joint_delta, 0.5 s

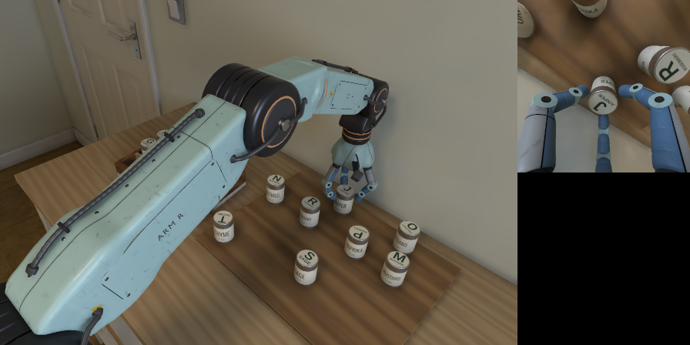R joints 4 58 51 0 66 -96, 674 -43 72, 1 0 -100, -4 100 0, 51, tips 0 -33 147, 29 16 146, -29 16 146. Torso joints 317. Base. Camera -14 -304 678, 63 47 -62, 61 -79 1

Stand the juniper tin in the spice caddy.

R500500500500500500475t500507500i493496500m505497500 B500500500
